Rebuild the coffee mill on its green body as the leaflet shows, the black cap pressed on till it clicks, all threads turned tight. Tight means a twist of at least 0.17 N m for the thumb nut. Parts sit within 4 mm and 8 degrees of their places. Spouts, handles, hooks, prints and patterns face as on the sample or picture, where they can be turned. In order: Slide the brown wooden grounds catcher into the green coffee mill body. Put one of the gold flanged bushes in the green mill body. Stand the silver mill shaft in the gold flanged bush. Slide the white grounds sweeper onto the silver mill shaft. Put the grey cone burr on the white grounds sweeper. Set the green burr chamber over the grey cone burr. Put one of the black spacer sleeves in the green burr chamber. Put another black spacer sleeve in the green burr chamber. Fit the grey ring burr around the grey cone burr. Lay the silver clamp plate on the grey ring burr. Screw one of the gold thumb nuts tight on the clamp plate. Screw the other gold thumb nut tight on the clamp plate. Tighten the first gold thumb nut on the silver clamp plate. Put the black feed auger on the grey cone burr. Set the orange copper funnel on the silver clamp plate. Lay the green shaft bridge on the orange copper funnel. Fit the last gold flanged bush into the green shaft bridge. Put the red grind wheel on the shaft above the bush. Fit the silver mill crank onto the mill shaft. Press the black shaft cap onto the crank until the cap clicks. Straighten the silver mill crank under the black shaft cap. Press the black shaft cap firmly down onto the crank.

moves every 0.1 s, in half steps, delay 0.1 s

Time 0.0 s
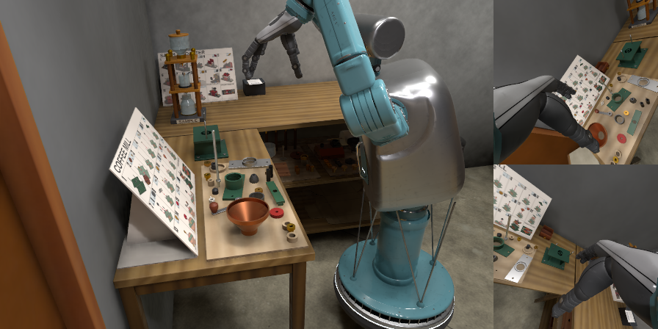C527 R523552558500600500403500523096t515488623i521606624m504606625e571534615 L513548461500600500597500477096t515512623i521394624m504394625e557558419

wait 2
R500502500
Re501496502 L500502500e503498497
Re501492504 Le506496494
Re502490506 Le506494494
R498502501e502490506 Le508494493
Re502488506 L498502501e510492492
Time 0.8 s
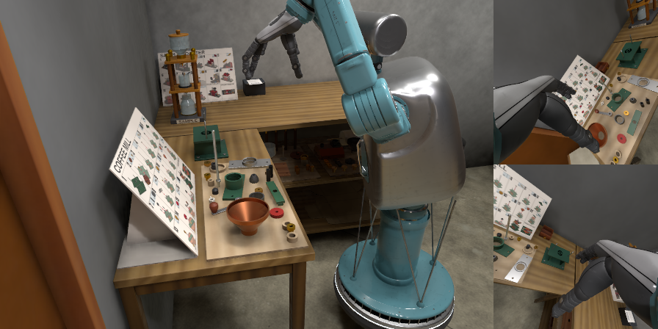C527 R523552558500600500403500523096t515488623i521606624m504606625e571533615 L513548461500600500597500477096t515512623i521394624m504394625e557558418

Re502486506 Le511490490
Re503484508 Le513488489
Re503482508 Le513488489
Re503480508 L498502501e515486488
Re505478507 Le517484488
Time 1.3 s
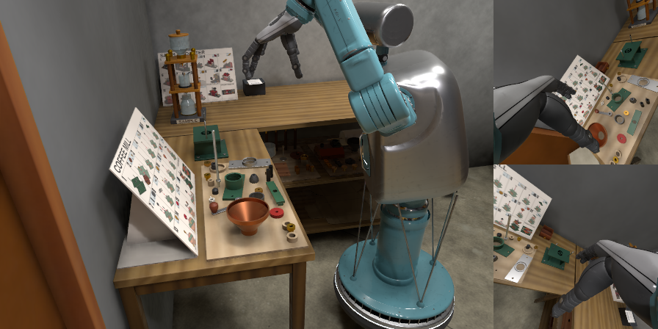C527 R522552558500600500403500523096t515488623i521606624m504606625e572529617 L513548461500600500597500477096t515512623i521394624m504394625e560555415

R500502500e505476507 Le519484487
Re505476507 Le519482487
Re505474507 Le519480487
Re505474507 Le521478486
Re506472506 Le521478486
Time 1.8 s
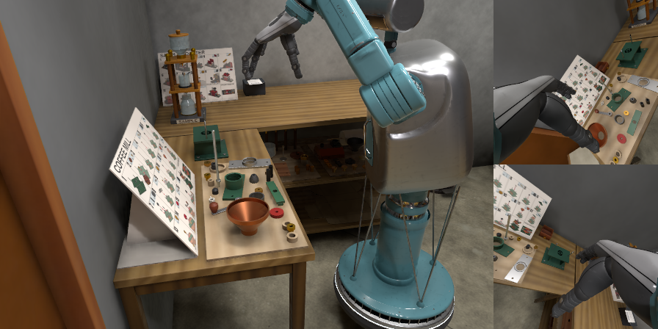C527 R522553558500600500403500523096t515488623i521606624m504606625e573523618 L512549461500600500597500477096t515512623i521394624m504394625e565550412

Re506472504 Le521478488
Re504474505 Le519478489
Re504474505 Le521476488
Re503474503 Le521474488
R502500499e505472502 Le520474491
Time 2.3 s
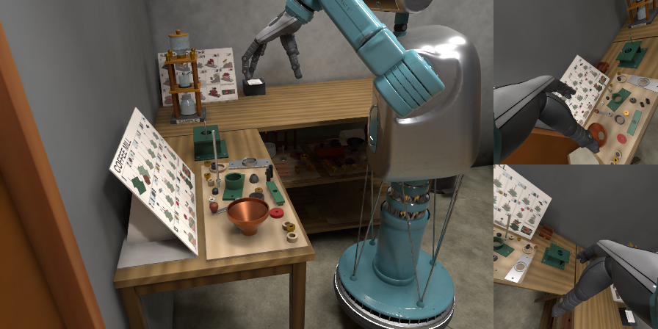C527 R522553558500600500403500523096t515488623i521606624m504606625e575515620 L512549461500600500597500477096t515512623i521394624m504394625e570544409

Re505474502 Le518476491
Re503476501 Le516476492
Re503476501 Le518474491
Re503474501 Le518474491
Re503474501 L502500499e518472491
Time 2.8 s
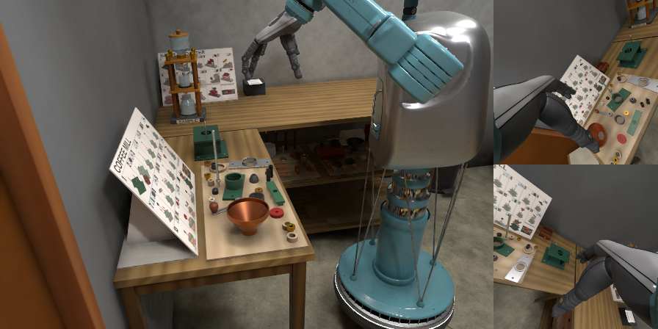C527 R522552558500600500403500523096t515488623i521606624m504606625e576508620 L512549461500600500597500477096t515512623i521394624m504394625e575537406

Re502472499 Le519470493
Re502474499 Le517470494
Re502476499 Le515470495
R500500500e502478499 Le513472495
Re502478499 L500498500e511474496
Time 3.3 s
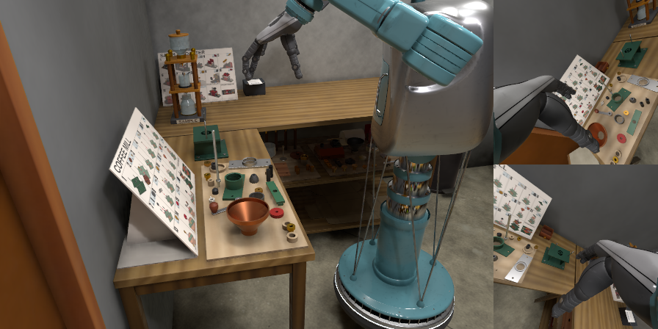C527 R523553558500600500403500523096t515488623i521606624m504606625e576502620 L513549461500600500597500477096t515512623i521394624m504394625e580529404

Re499480498 Le511474496
Re499478498 Le511470496
Re499476498 Le513468495
Re499478498 Le511470496
Re499482498 Le508476497
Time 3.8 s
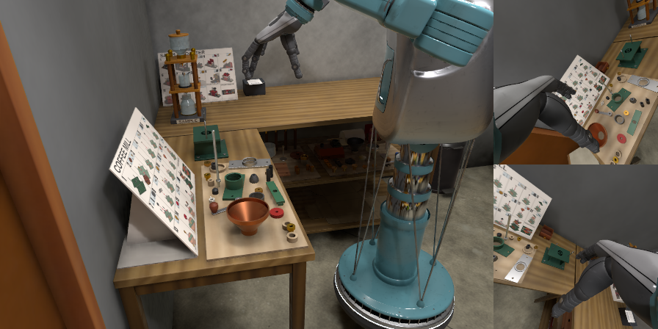C527 R523552558500600500403500523096t515488623i521606624m504606625e576496620 L513549461500600500597500477096t515512623i521394624m504394625e583521403

R500500500
Re502490499 L500498500e506486498
Re500490500 Le506484498
R502496499
Re500494500 Le502492499
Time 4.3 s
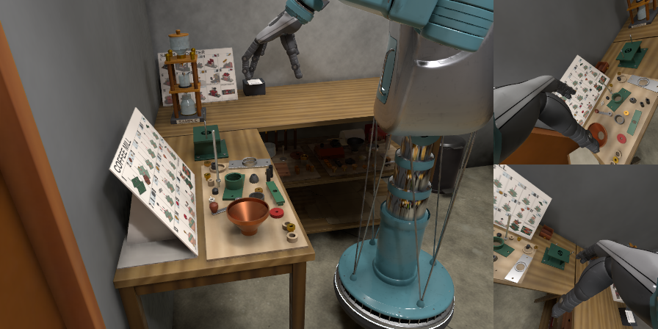C527 R522552558500600500403500523096t515488623i521606624m504606625e576492619 L512548461500600500597500477096t515512623i521394624m504394625e584516403

L499498498
hold
L500500500
hold
hold
hold
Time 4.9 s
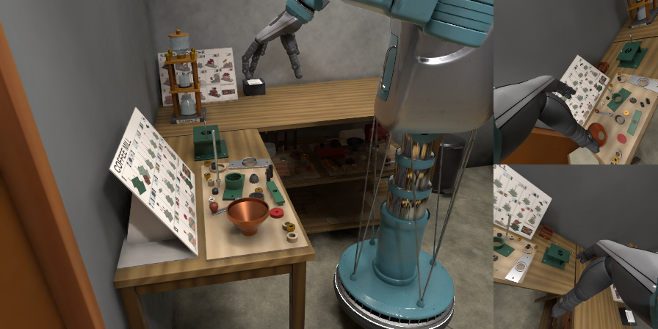C527 R523552558500600500403500523096t515488623i521606624m504606625e576492619 L513548461500600500597500477096t515512623i521394624m504394625e585515403

Rm500499500
Ri498500500m500485500
Ri496500500m500453485
Ri495500500m501444465
Rm502456453
Ri498500500m502481463
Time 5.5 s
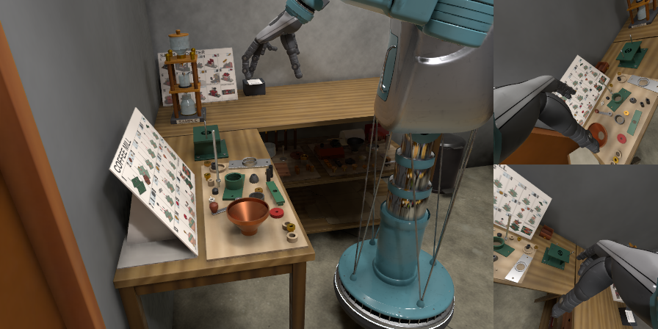C527 R523552558500600500403500523077t515488623i517605624m505554603e576491619 L513548461500600500597500477096t515512623i521394624m504394625e585515403

hold
hold
Rm500499498
hold
R503504497497500497500
R508508493491502493500
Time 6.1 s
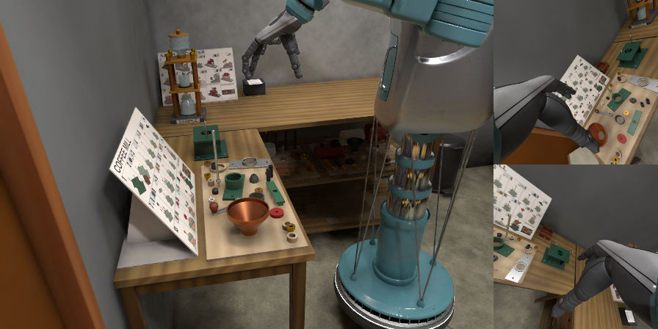C527 R523552558500600500403500523072t515488623i516605624m506543575e576491619 L513548461500600500597500477096t515512623i521394624m504394625e585515403

R514514486484504486500e500506506
R520520480478506480500e498512507
R526522471470508477500e497518510
R530520466464512472500e499520515
R534516460458514466500e499522515
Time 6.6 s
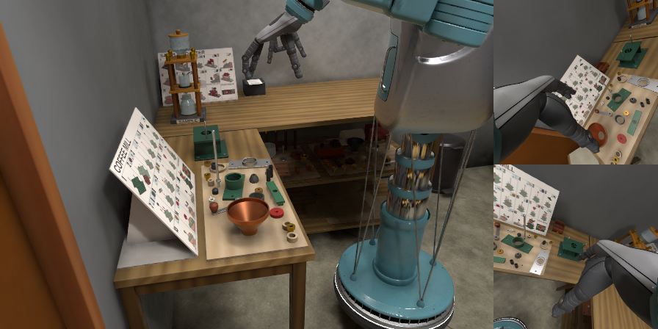C527 R528557552515597480406520526072t515488623i516605624m506543575e576494621 L513548461500600500597500477096t515512623i521394624m504394625e585515403

R538510452450518463500e501526519
R538500446444522458500e499536522
R535488443441526453500e499540522
R526472444435532449500e503540525 Le500498500
R514458446432538446500e505540526
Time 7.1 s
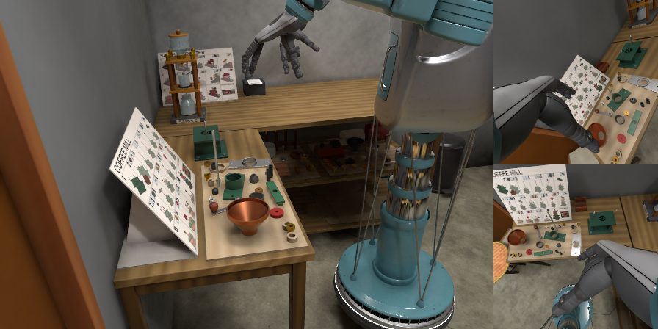C527 R539555536538564433427565522072t515488623i516605624m506543574e575502626 L513548461500600500597500477096t515512623i521394624m504394625e585515403

R500444453430542442500e508542527
R480432467429546439500e510546528
R460424483426552436500e513550529
R437426504426556431500e515552529
R417432528427560427500e516552526
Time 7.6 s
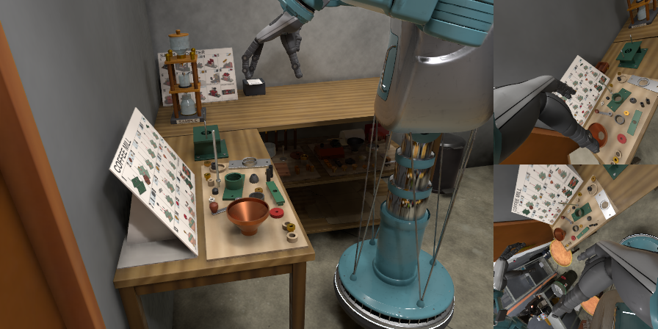C527 R533536526515490402477596486072t515488623i516605624m506543574e577513632 L513548461500600500597500477096t515512623i521394624m504394625e585515403

R398444554426562425500e521550529
R389466581430564423500e523550528
R384492604433566420500e524552525
R386520620434566418500e529548526
R395550634436564417500e530544523
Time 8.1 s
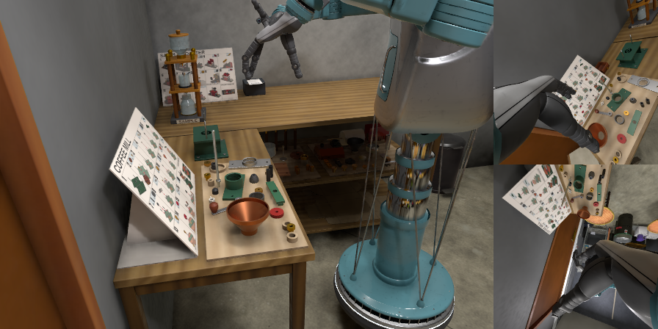C527 R502525547438450439514569429072t515488623i516605624m506543574e583526639 L513548461500600500597500477096t515512623i521394624m504394625e585515403

R413578642438562416500e532544523
R435600643440560417500e533542522
R456616637445558418500e533538520
R478624627449554423500e530532517
R498626611454550425500e526530512
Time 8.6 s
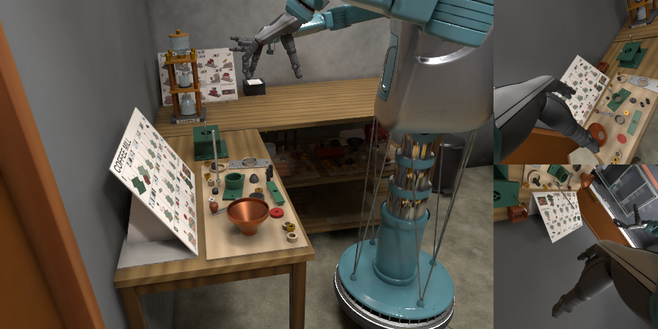C527 R482551586400501503497514401072t515488623i516605624m506543574e591537645 L513548461500600500597500477096t515512623i521394624m504394625e585515403

R511614596461548429500e522526509
R525606574469540432500e515520505
R533594556474532439500e511516502
R540580539478524444500e508514499
R545568524481518447500e506512498
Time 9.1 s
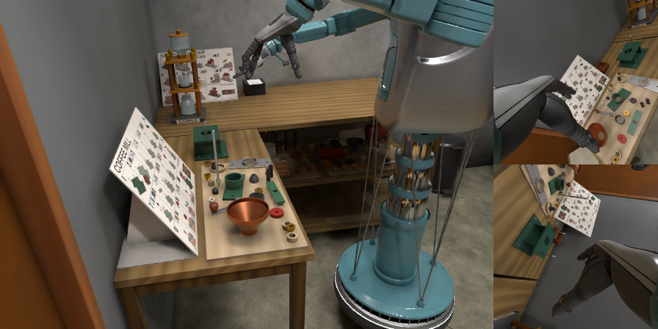C527 R488582609426562528462496408072t515488623i516605624m506543574e596543647 L512548461500600500597500477096t515512623i521394624m504394625e585515403

R545554511483512453500e501510497
R544542503486508461500e502508499
R539530501488504466500e502506499
R533524498490502474500
R524516496491500480500
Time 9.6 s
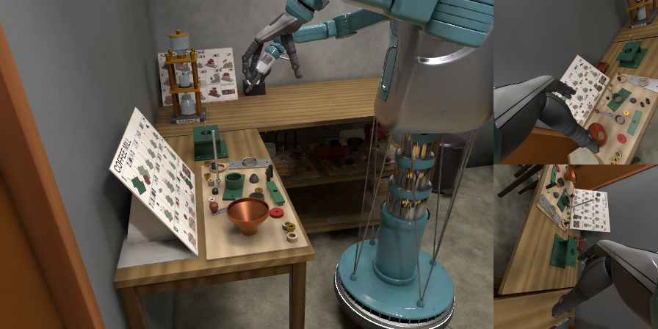C527 R501595611457588522453499412072t515488623i516605624m506543574e597546647 L513548461500600500597500477096t515512623i521394624m504394625e585515403

R516510496493500488500
R508504499498500494500
hold
hold
hold
R497498499 L517510500500508500500
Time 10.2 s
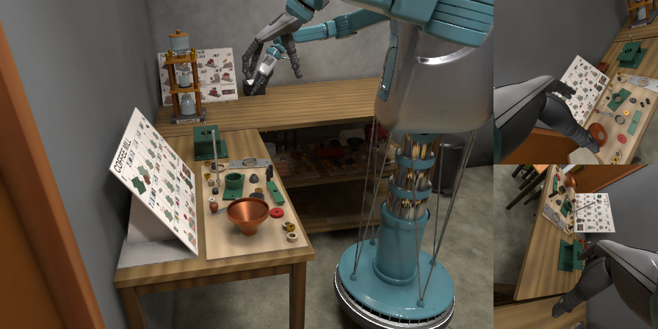C527 R504598610464591519453500411072t515488623i516605624m506543574e597546647 L513548461500600500597500477096t515512623i521394624m504394625e585515403

L536526500500518500500
L553554500500528500500
R500500500500502500500 L563578498500532500500
L568590499500534500500
L566592501500534500500e571550491
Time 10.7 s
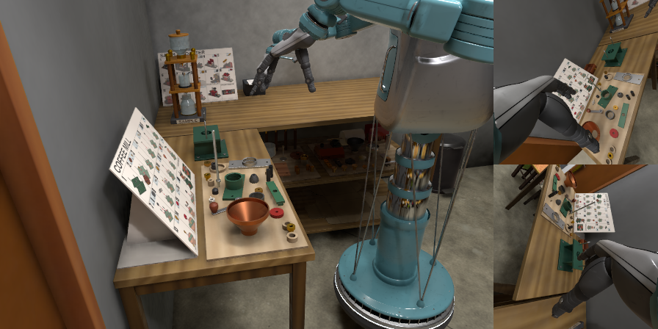C527 R504597610464591519453500412072t515488623i516605624m506543574e597546647 L523559461500600500592500460096t515512623i521394624m504394625e595523399

L566592501500534500500
L564588500502532499500
L555578499499528498500
L540562500499520498500
L522534501500512500500
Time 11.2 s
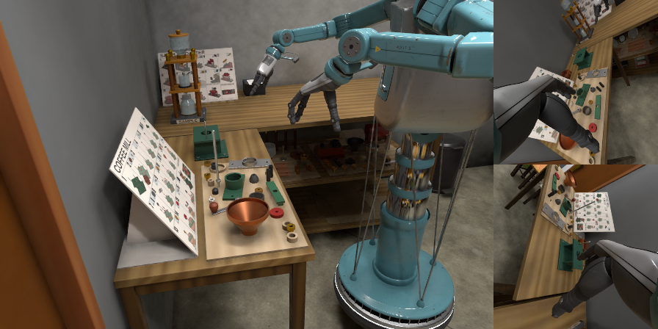C527 R504597610464591519453500412072t515488623i516605624m506543574e597546647 L540582461500600500576500435096t515512623i521394624m504394625e612532398

L506512500
hold
hold
hold
B502499503
B507497512
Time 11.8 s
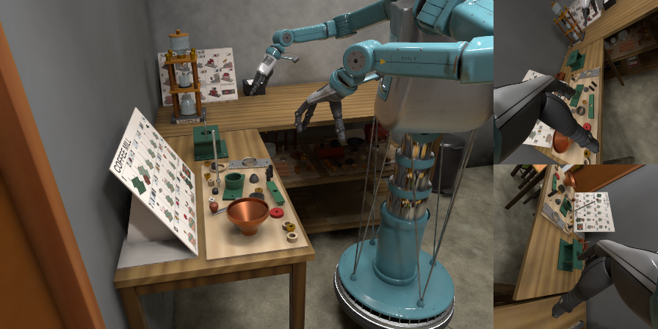C527 R504597610464591519453500412072t515488623i516605624m506543574e597546647 L542587461500600500573500431096t515512623i521394624m504394625e614532398

B515494524
B522490537
B529487548
B535485557
B540484565
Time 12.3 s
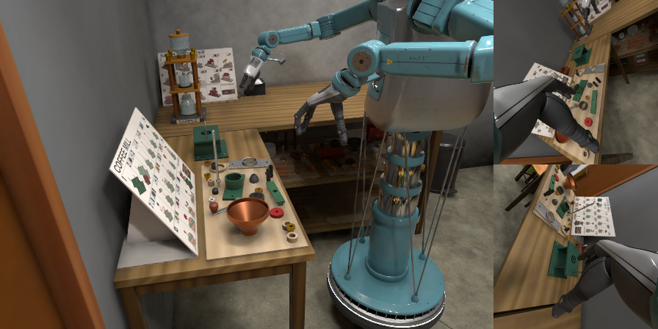C527 R488597601462591515463500407072t515488623i516605624m506543574e576546648 L542587457500600500580500440096t515512623i521394624m504394625e620532402

B543483570
B545483573
B545482574
B544483573
B542484569
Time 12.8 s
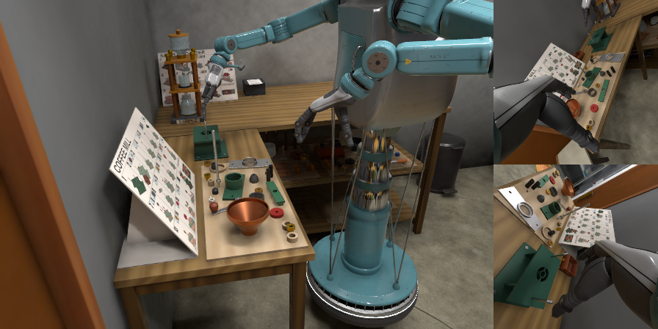C527 R452597571460591505489500401072t515488623i516605624m506543574e524546640 L542587447500600500593500464096t515512623i521394624m504394625e633532416

B538485562
B533486554
B527488545
B520491534
B513495521
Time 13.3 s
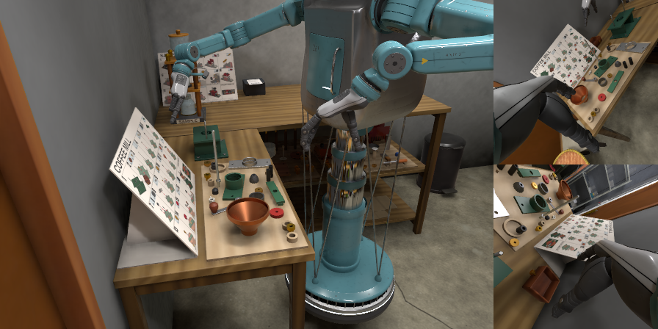C527 R428598539460591495512500401072t515488623i516605624m506543574e483546623 L545587439500600500599500486096t515512623i521394624m504394625e640532429

B505498509
hold
hold
hold
hold
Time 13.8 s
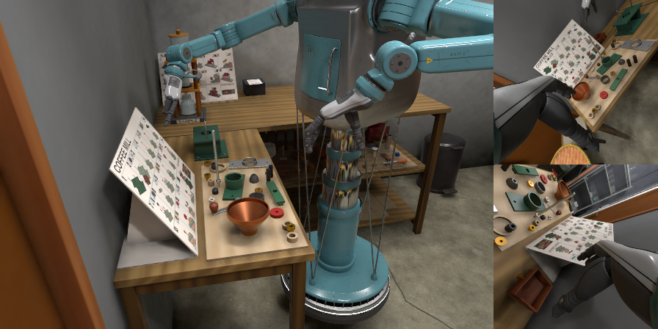C527 R426597533460591494516500401072t515488623i516605624m506543574e477546619 L546587438500600500599500490096t515512623i521394624m504394625e641532431

hold
hold
R492516501
R480536499
R473566497
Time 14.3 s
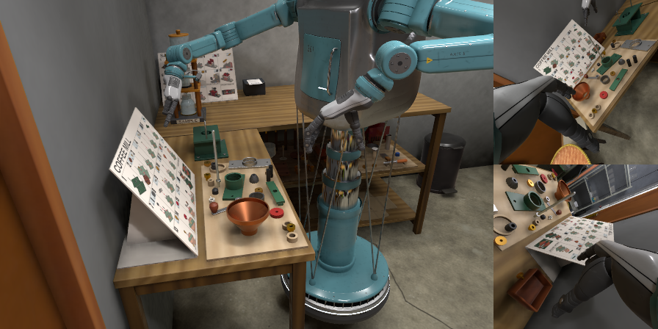C527 R425598533460591494516500401072t515488623i516605624m506543574e477546618 L546587438500600500599500490096t515512623i521394624m504394625e641532431

R471588498
R470600498
R468598499
R474586499
R480566499
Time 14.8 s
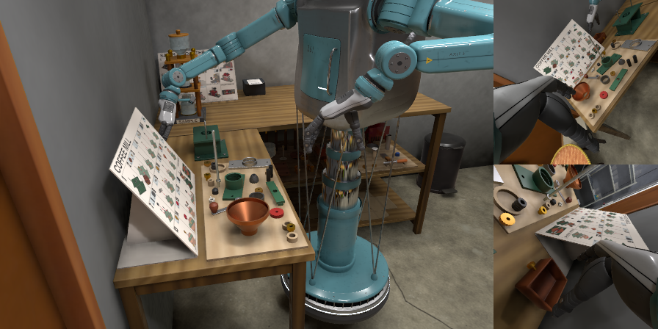C527 R417621532460592493516500401072t515488623i516605624m506543574e479556606 L546587438500600500599500490096t515512623i521394624m504394625e641532431

R489538500
hold
hold
hold
R501514502
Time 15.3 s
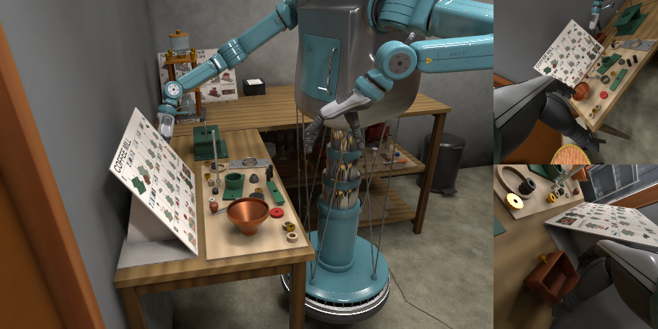C527 R414630532460591493516500401072t515488623i516605624m506543574e481560597 L546587438500600500599500490096t515512623i521394624m504394625e641532431

R501526502
R500530500
R498524501
R500516500
hold
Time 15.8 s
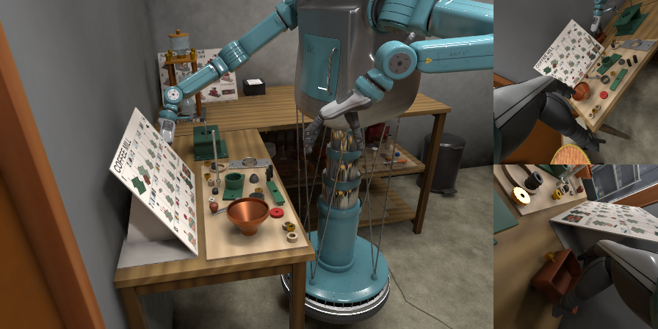C527 R414635532460591494516500401072t515488623i516605624m506543574e482561592 L546587438500600500599500490096t515512623i521394624m504394625e641532431

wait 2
Rt500505501i499496501
hold
Rt500505501i500496501
Rt500507501i500493501
Rt500506500
Rt500503500i500495500
